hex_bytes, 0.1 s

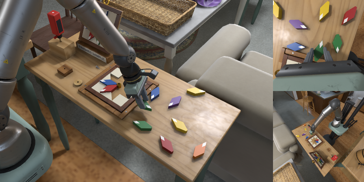R 30 756 666, 31 94 -10, -32 0 -95, 33. Base. Camera 809, 0 72 69, 100 0 0

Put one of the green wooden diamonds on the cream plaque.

76E7E677C77980396CFF9800800800
